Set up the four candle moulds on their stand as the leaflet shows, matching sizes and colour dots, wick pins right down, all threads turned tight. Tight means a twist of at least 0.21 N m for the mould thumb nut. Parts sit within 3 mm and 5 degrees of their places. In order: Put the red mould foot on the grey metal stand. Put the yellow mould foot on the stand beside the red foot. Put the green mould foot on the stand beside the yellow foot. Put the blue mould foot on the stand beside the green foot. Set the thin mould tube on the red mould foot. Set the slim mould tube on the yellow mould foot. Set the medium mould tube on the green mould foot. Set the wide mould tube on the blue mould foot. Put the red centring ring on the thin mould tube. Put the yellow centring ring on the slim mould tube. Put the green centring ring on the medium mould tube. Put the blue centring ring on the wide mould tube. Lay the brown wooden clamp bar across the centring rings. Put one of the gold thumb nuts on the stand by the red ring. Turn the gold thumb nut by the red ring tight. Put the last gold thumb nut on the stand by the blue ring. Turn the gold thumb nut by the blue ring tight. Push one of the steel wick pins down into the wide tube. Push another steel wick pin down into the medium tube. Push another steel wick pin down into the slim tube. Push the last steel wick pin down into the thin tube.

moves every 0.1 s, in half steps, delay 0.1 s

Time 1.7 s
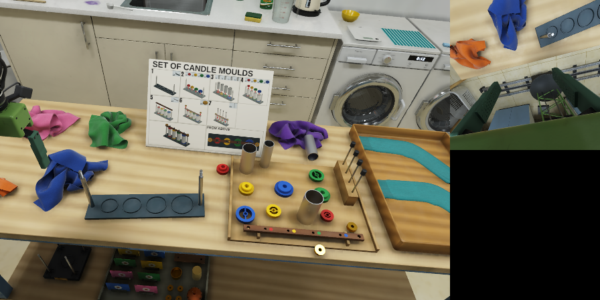C543 R397629367500600500600500496104e406457330

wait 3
Re502502494
R500498500
Re502502487
Re504504485
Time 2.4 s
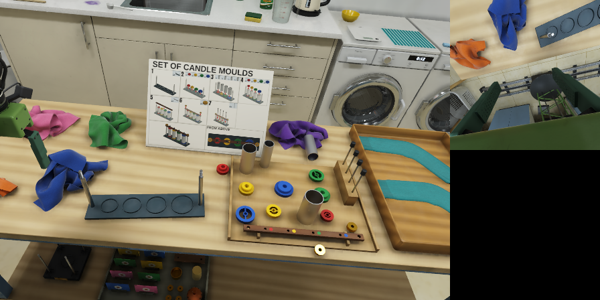C543 R397629367500600500600500496104e406457329

Re505506484
Re503506482
Re504508481
Re505508476
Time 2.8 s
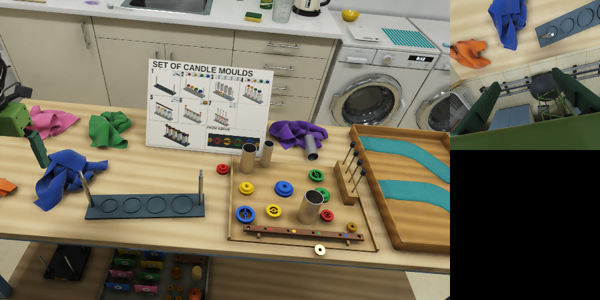C543 R397629367500600500600500496104e407458326

Re506510475
Re506512475
Re506512472
Re507514470
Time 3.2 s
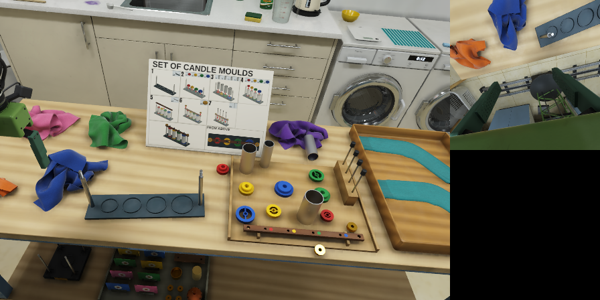C543 R397629367500600500600500496104e408461321

Re508516469
Re507516468
Re507516468
Re508518469
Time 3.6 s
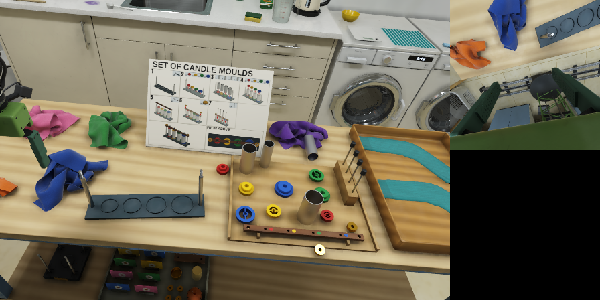C543 R397629367500600500600500496104e410464314

Re508518469
Re508520469
Re507520468
Re508522469
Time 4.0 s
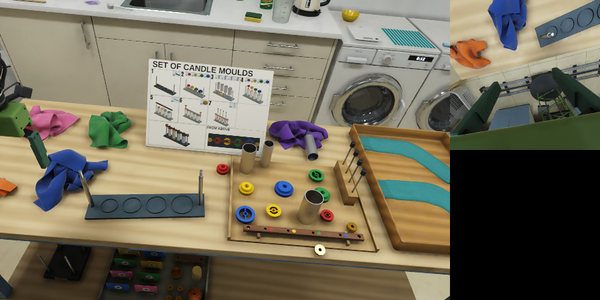C543 R397629367500600500600500496104e412468307

Re508522469
Re508522469
Re507524470
Re507524470
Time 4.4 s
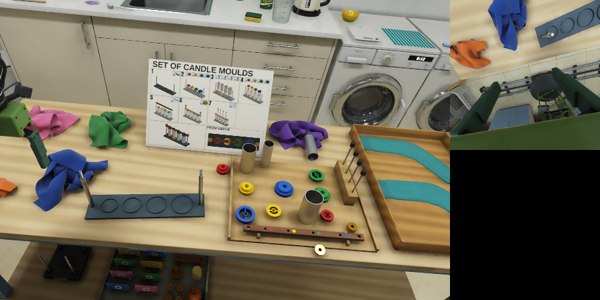C543 R397629367500600500600500496104e413473300

Re507524470
Re506526472
Re506526472
Re506526472
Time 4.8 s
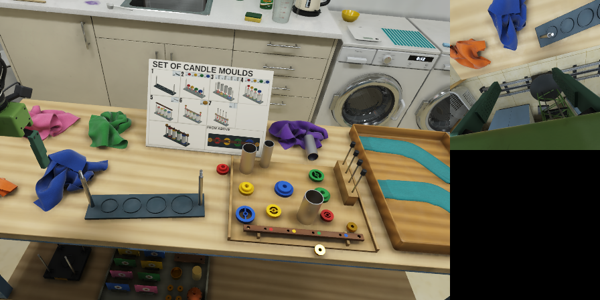C543 R397629367500600500600500496104e415479293

Re508528473
Re506528472
Re506528475
Re505528476
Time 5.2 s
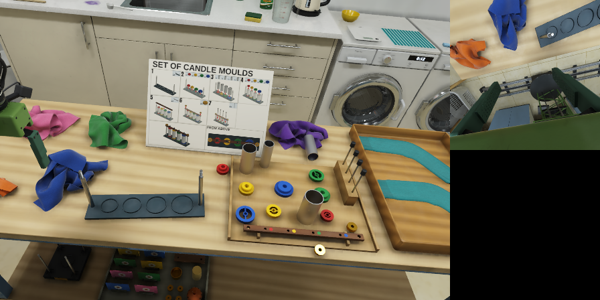C543 R397629367500600500600500496104e416485287

Re505528476
Re504524481
Re504520485
R500502500e504518488
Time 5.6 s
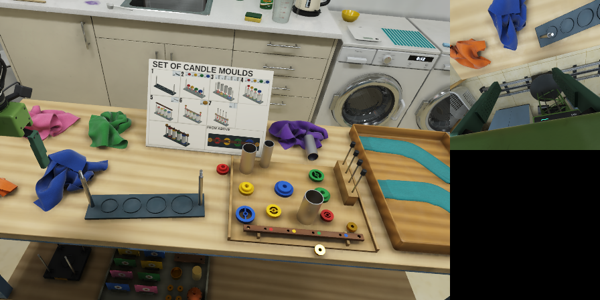C543 R397629367500600500600500496104e417491281

Re503516490
Re502514491
hold
R500502500e501510496
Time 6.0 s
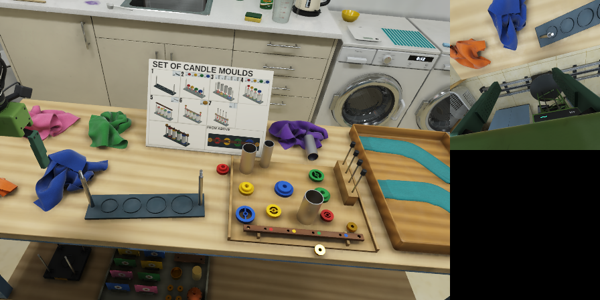C543 R397629367500600500600500496104e418494279

Re501508496
hold
hold
hold
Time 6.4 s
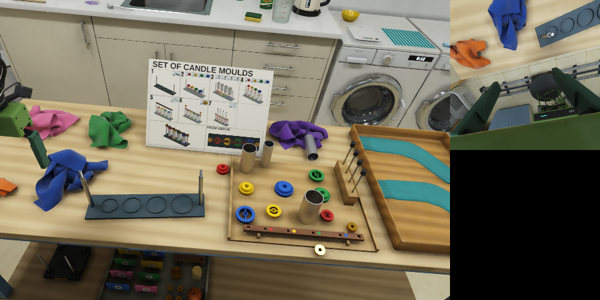C543 R397629367500600500600500496104e418495278

hold
hold
R504500508500504500460
R508500519500510500500
R516502532500520500500
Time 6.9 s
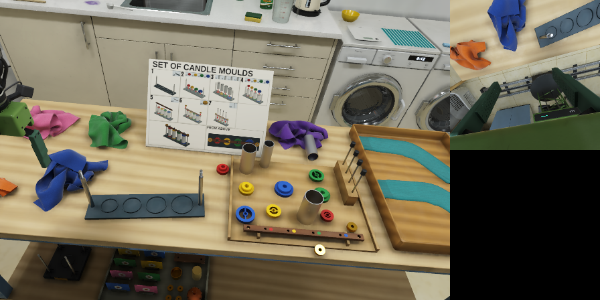C543 R398629369500600500600500494102e418496278

R522502544500528500500
R528500553500532500500
R530500557500534500500
R530502560500536500500
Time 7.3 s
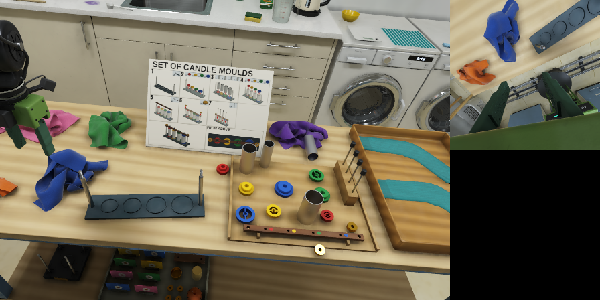C543 R403629379500600500596500472064e420498285

R530502560501536498500
R533502560501536498500
R531500558500536500500
R530500560500536500500
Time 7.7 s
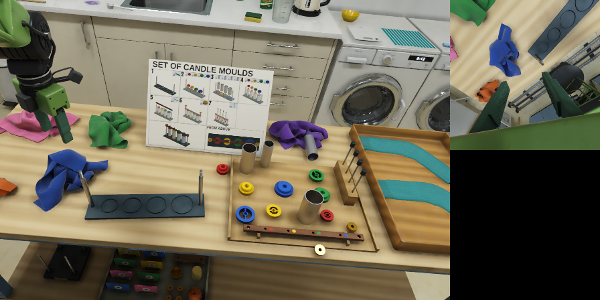C543 R410629392500600500584500446064e422503295

R530500560502536501500
R531500558503536500500
R531502558501536498500
R528502559500536500500
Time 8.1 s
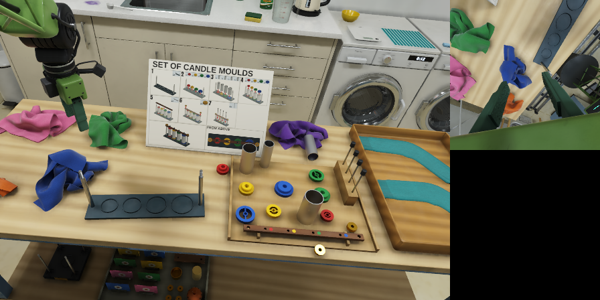C543 R417629405500600500566500425064e425507304

R530500560500536500500
R533500560500536500500
R530500560501536498500
R530502560501536498500
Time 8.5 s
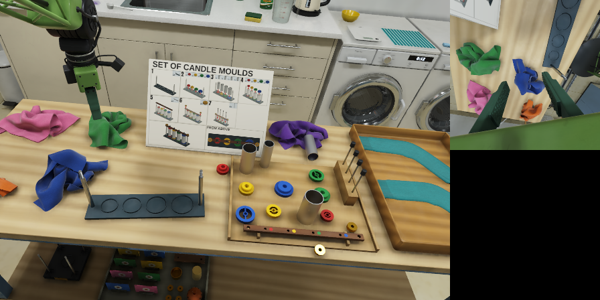C543 R424629419500600499542499409064e428514314

R530500557502536501500
R529502554502534501500
R526500549501530498500
R518502536501520498500
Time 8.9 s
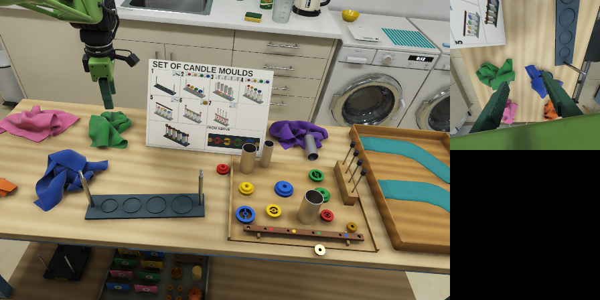C543 R431629431500600500516500401064e431520324

R512500521500512500500
R506498509500506500500
hold
R498500499
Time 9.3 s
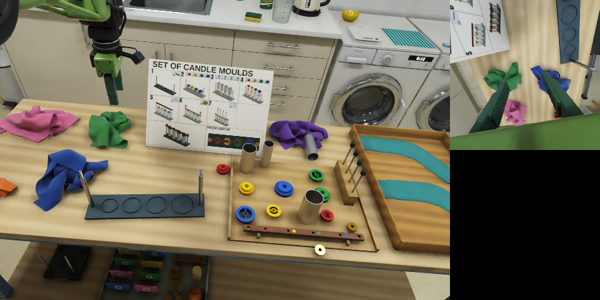C543 R433629436500600500508500400064e433524328

hold
hold
R500500500 B500497501
B500493503
B500487505
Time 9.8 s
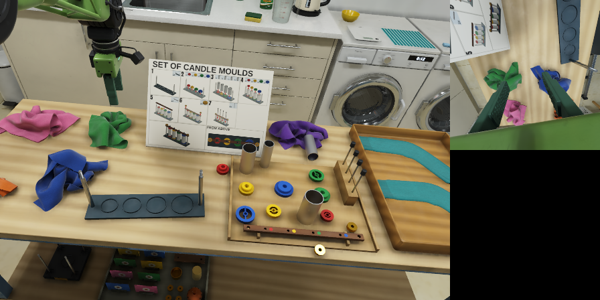C543 R433629435500600500508500400064e433524328

B500481507
B500476510
B500472512
B499467513
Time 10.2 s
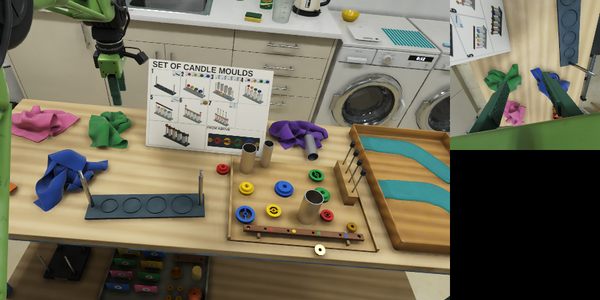C543 R436629435500600500510500401064e438524328

B498462515
B498457517
B498453518
B497450520
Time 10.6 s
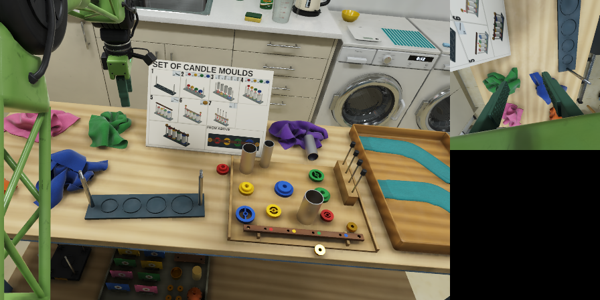C543 R441629434500600500515500401064e449524327

B495446521
B494442523
B493439524
B491437525
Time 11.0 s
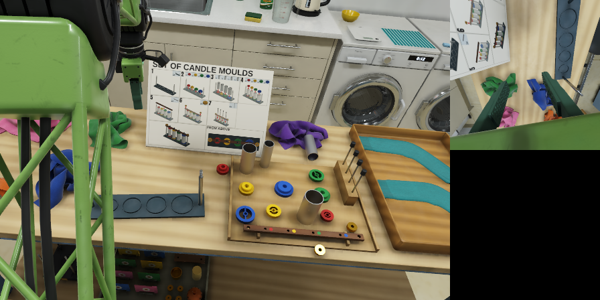C543 R451629432500600500522500402064e465524325

B490435526
B489433526
B487432527
B485432527
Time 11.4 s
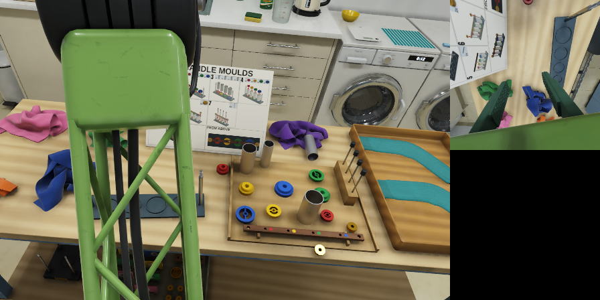C543 R462629428500600500529500404064e484524322

B483432527
B482431527
B481432528
B479434527
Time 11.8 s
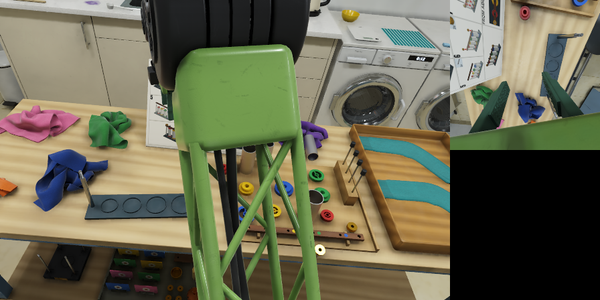C543 R474629421500600500537500407064e505524319

B478435527
B478437526
B477440525
B477443524
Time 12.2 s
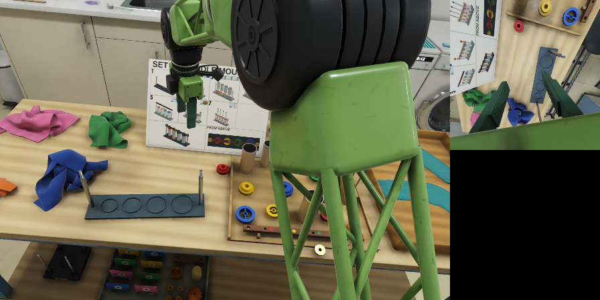C543 R486629414500600500545500411064e526524314

B477446523
B477449522
B478453521
B479457519
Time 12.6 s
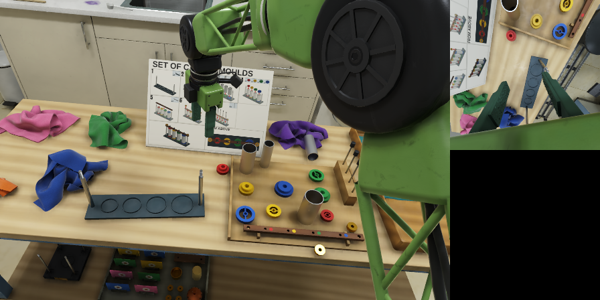C543 R497629406500600500551500414064e545524309

B480461517
B481465515
B484470514
B486474512
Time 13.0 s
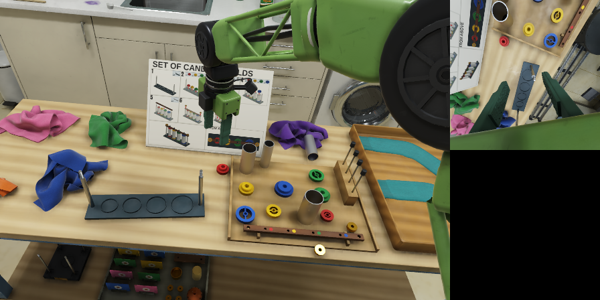C543 R506629399500600500556500417064e559524305

B487479510
B489483508
B493487506
B495492504
